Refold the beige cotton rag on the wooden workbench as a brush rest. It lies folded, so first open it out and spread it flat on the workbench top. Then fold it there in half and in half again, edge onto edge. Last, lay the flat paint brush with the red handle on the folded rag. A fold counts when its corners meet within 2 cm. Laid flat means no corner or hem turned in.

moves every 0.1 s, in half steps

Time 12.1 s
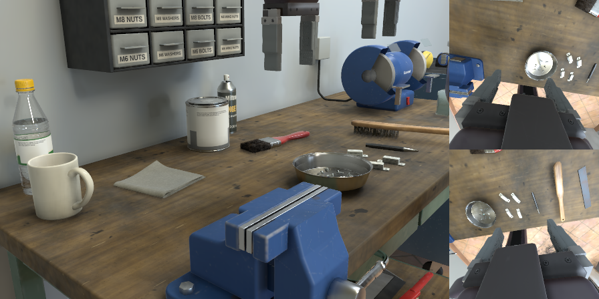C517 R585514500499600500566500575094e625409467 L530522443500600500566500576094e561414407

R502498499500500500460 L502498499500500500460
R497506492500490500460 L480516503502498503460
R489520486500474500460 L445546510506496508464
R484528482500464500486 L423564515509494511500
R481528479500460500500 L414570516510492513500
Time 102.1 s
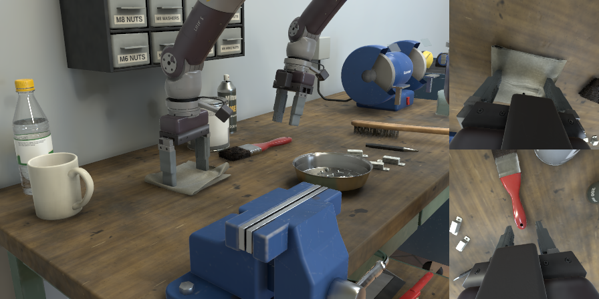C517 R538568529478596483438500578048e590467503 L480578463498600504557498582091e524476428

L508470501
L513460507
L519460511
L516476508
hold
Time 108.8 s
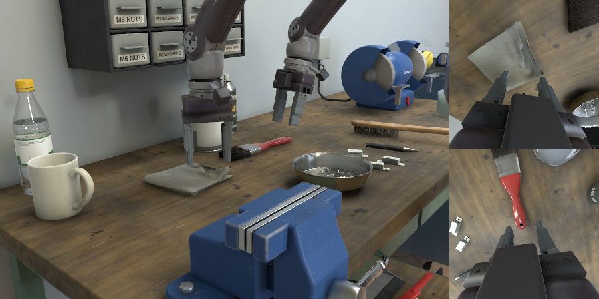C517 R538568529478596483438500578048e590467503 L492570461500600498599500513064e529463429

L497504525503562500500
L497504525503560500500
L496502524503560500500
L496502524503560500500
L496504524502560499500
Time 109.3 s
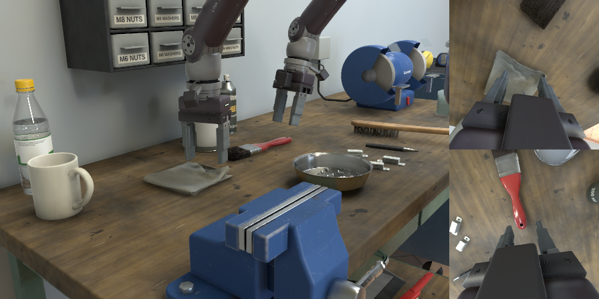C517 R538568529478596483438500578048e590467503 L490571469499600500590500456064e529468432

L496502524502556499500
L500502513503534500500
L501500504501512502500
L503498498
hold
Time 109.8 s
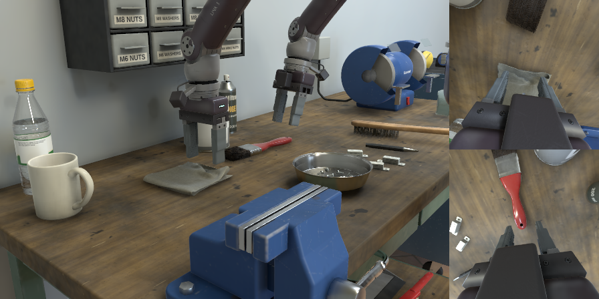C517 R538568529478596483438500578048e590467503 L490572471500600500578500438064e529471433

L502500496
L503516498
L505532496
L505532496
L503520498
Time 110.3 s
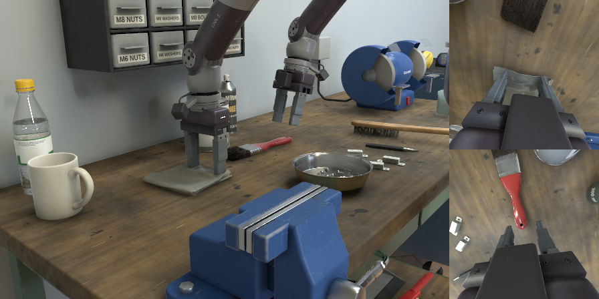C517 R538568529478596483438500578048e590467503 L490577471500600500578500438064e529476434

hold
hold
hold
hold
L500500497500500500519
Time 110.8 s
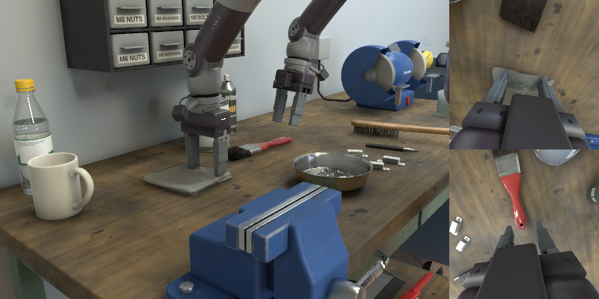C517 R538568529478596483438500578048e590467503 L490578471499600500578501438066e529476434

hold
L503502498
hold
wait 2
R498498494 L502474493
R494498489 L503448485
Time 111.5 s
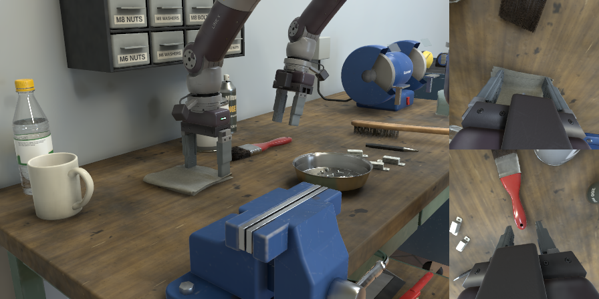C517 R538568529478596483438500578048e590467503 L490578471500600500578500438083e529474433

R489500483 L505430464
R486502478 L509426437
R484504477 L510426421500498500500
R482504476 L509432414499494498500
R484506479502500499500 L510446406499488498500
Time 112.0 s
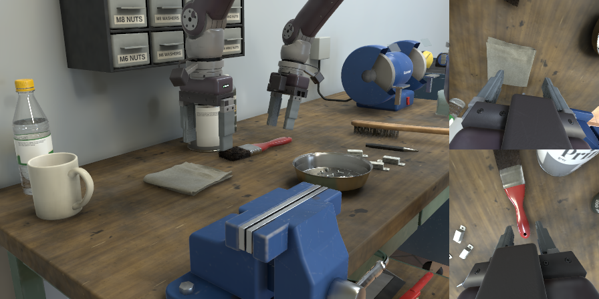C517 R534569524479596483438500578048e587469500 L492560457499600501579502439083e531451423

R485510481 L511460400499482498500
R486510483502500499500 L511466397499476498500
R486510483503500498500 L512470395499474498500
R486510483 L513472393499474498500
R489510483502500499500 L512474402499476498500
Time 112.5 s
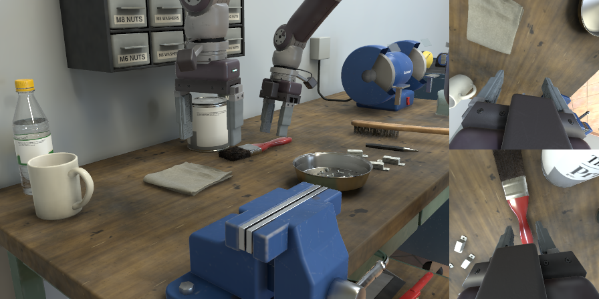C517 R529573519481597485438500578048e584472496 L495550429499600501589501455083e533436406

L509482440497486500500
R500500497 L506492478
L503498498
hold
hold
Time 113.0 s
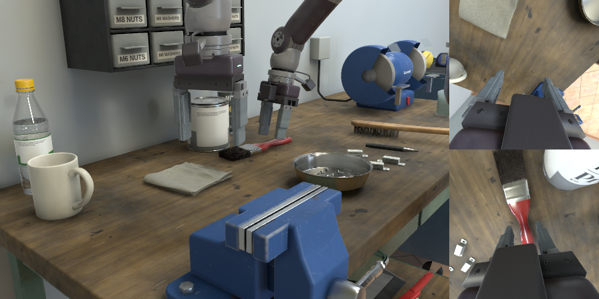C517 R528574518481597485438500578048e583473496 L496547419500600500593500463083e534434402

hold
R503496498
R503496498 L503498498
hold
hold
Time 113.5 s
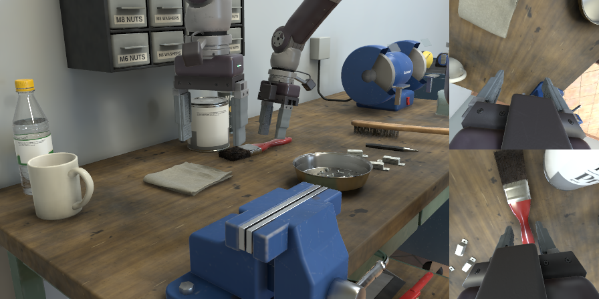C517 R528574517481597485438500578048e583472496 L496547419500600500593500463083e534433402

R500520500
R497540502
R500530503
R503508500
hold
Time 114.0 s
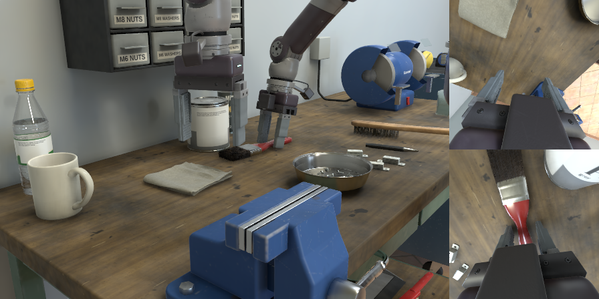C517 R528580518481597485438500578048e582478496 L496547419500600500593500463083e534433402

hold
R502498499500500500460
R502498499500500500460
R503498500500500500463 L503498500
hold
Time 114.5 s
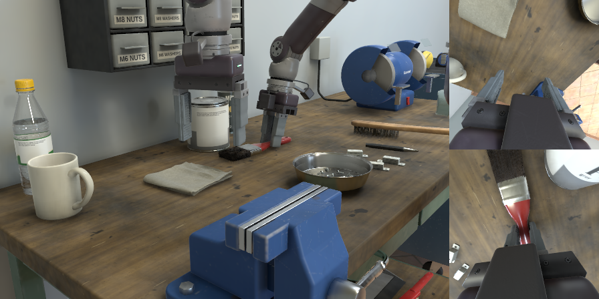C517 R528579518481597485438500578024e582478496 L496547419500600500593500463083e534433402

hold
hold
R498466491
R491436482500502500500
R478436462500506500500
R463454440500510500500
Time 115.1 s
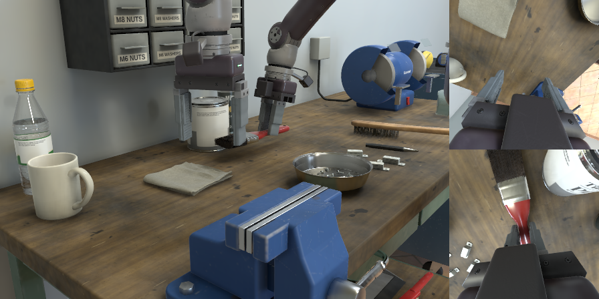C517 R526571516481597486439500579024e581469493 L497547419500600500593500463083e534433402

R451474424500514500500
R446492418498516501500
R444498415498516501500
R445498416498516501500
R445498416500516503500
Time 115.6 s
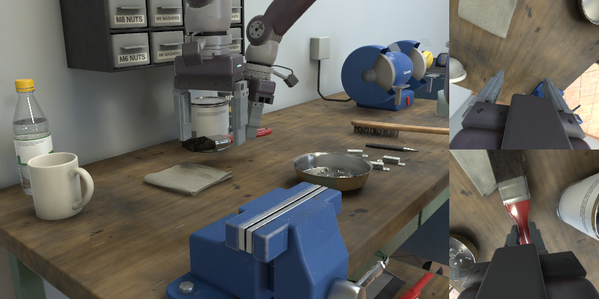C517 R510567491479597488452500588024e574469478 L496547419500600500593500463083e534433402

R446498415501516502500
R445496416501518502500
R447500419498516501500
R455514429498514501500
R464530444500510503500
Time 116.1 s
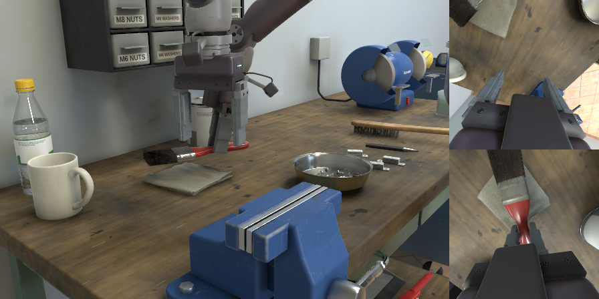C517 R495569469478597492466500594024e568478463 L496547418500600500593500463083e534433402

R477544464500506503500
R489548483
R499532496
hold
hold
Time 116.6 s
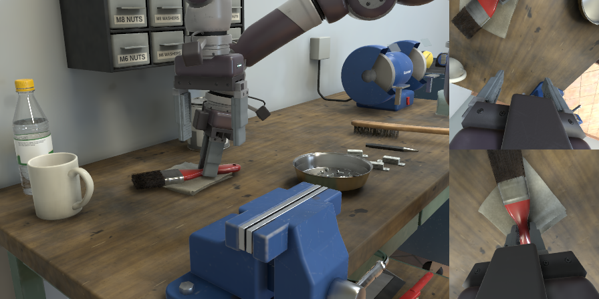C517 R491578463477597492469500595024e567492460 L496547419500600500593500463083e534433402

hold
hold
hold
R504500502
hold
hold
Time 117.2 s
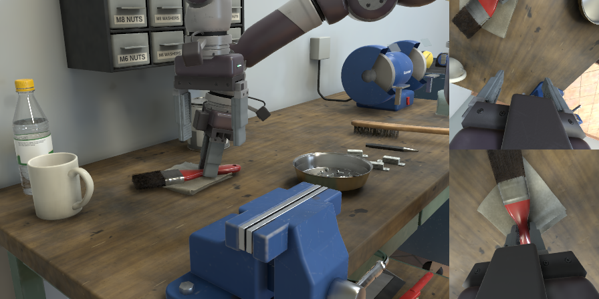C517 R491578464477597492468500595024e568493460 L496547419500600500593500463083e534433402

R506498501
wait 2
R506496501500500500521
R504490499
R504468499
R507442499
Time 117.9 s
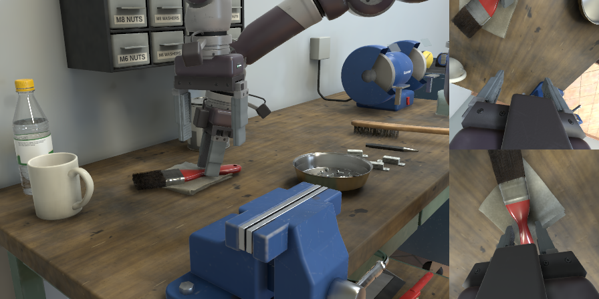C517 R491575464477597492468500595045e567489460 L496547419500600500593500463083e534433402

R516428505
R534430511
R557438521
R579448530
R589454532
